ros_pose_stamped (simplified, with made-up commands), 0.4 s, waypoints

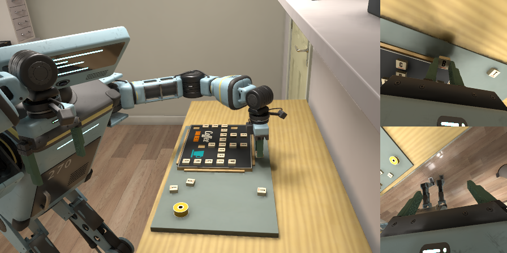R 368 -228 1136, 0 0 -100, 0 -100 0, 110. L 607 406 871, 2 -1 -100, 45 -89 1, 26. Base. Camera 929 -628 1505, -45 78 -44, 88 47 -7
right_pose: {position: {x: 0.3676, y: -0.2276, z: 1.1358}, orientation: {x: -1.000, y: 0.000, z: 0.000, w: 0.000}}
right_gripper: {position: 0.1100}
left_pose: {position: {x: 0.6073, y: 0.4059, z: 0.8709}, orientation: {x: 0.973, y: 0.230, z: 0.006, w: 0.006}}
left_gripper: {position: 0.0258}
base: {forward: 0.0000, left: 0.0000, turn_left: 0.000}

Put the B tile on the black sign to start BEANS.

right_pose: {position: {x: 0.3674, y: -0.2272, z: 1.1356}, orientation: {x: -1.000, y: 0.000, z: 0.000, w: 0.000}}
left_pose: {position: {x: 0.5111, y: 0.5227, z: 0.8799}, orientation: {x: 0.979, y: 0.201, z: 0.007, w: 0.004}}
left_gripper: {position: 0.0000}
base: {forward: 0.0000, left: -0.0002, turn_left: 0.000}
